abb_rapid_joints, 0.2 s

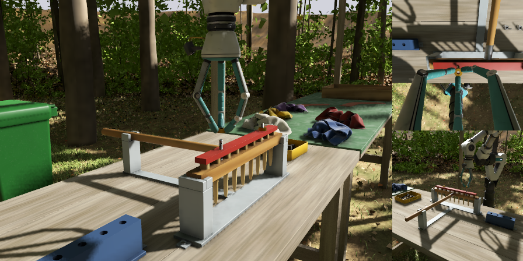R joints 149 -8 114 125 44 55 -99, 362 -486 214, 0 0 -100, -99 -15 0, 16, tips 0 -13 199, 14 8 199, -12 8 199. Torso joints 315. Base. Camera 636 206 369, -29 -93 -21, -95 30 -1
MoveAbsJ [148.7,-8.0,113.6,125.4,44.4,55.0,-98.7], vmax, fine, tool0;
g_MoveTo 16.5;
Set_thumb [0.0,-13.1,199.0];
Set_index [14.1,8.2,199.1];
Set_middle [-12.1,8.2,198.9];
Set_torso [315.0];
Set_base [0.0,0.0,0.0];

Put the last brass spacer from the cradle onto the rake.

MoveAbsJ [148.1,-6.9,115.1,126.6,46.0,52.4,-99.9], vmax, fine, tool0;
g_MoveTo 1.9;
Set_thumb [0.0,-7.4,197.7];
Set_index [4.1,4.2,196.1];
Set_middle [-4.1,4.2,196.9];
Set_base [-0.1,-0.2,0.0];
